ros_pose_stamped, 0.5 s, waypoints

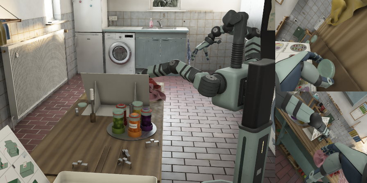R 353 -59 333, 0 0 -100, 63 78 -1, 81, tips 13 -10 103, 18 89 104, 3 90 105, -11 90 102. L 693 305 24, 0 0 -100, -61 -79 0, 57, tips 12 -3 104, 20 -73 105, 6 -72 105, -8 -34 55. Base. Camera -816 1450 720, 73 -61 -31, -64 -77 0
right_pose: {position: {x: 0.3530, y: -0.0593, z: 0.3329}, orientation: {x: -0.335, y: -0.942, z: 0.002, w: 0.001}}
right_gripper: {position: 0.0806}
right_thumb: {thumb_x: 0.0125, thumb_y: -0.0104, thumb_z: 0.1033}
right_index: {index_x: 0.0177, index_y: 0.0890, index_z: 0.1043}
right_middle: {middle_x: 0.0033, middle_y: 0.0896, middle_z: 0.1053}
right_ring: {ring_x: -0.0105, ring_y: 0.0899, ring_z: 0.1022}
left_pose: {position: {x: 0.6926, y: 0.3051, z: 0.0239}, orientation: {x: -0.946, y: 0.323, z: -0.001, w: 0.000}}
left_gripper: {position: 0.0566}
left_thumb: {thumb_x: 0.0124, thumb_y: -0.0030, thumb_z: 0.1045}
left_index: {index_x: 0.0198, index_y: -0.0728, index_z: 0.1053}
left_middle: {middle_x: 0.0055, middle_y: -0.0717, middle_z: 0.1049}
left_ring: {ring_x: -0.0082, ring_y: -0.0340, ring_z: 0.0551}
base: {forward: 0.0000, left: 0.0000, turn_left: 0.000}

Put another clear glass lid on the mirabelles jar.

right_pose: {position: {x: 0.3532, y: -0.0593, z: 0.3329}, orientation: {x: -0.335, y: -0.942, z: 0.003, w: 0.001}}
right_thumb: {thumb_x: 0.0125, thumb_y: -0.0103, thumb_z: 0.1033}
right_index: {index_x: 0.0178, index_y: 0.0890, index_z: 0.1043}
left_pose: {position: {x: 0.6926, y: 0.3049, z: 0.0237}, orientation: {x: -0.946, y: 0.324, z: -0.001, w: 0.000}}
left_gripper: {position: 0.0390}
left_thumb: {thumb_x: 0.0128, thumb_y: -0.0171, thumb_z: 0.1045}
left_index: {index_x: 0.0190, index_y: -0.0656, index_z: 0.1053}
left_middle: {middle_x: 0.0053, middle_y: -0.0664, middle_z: 0.1047}
left_ring: {ring_x: -0.0082, ring_y: -0.0340, ring_z: 0.0518}
base: {forward: 0.0000, left: 0.0001, turn_left: 0.000}
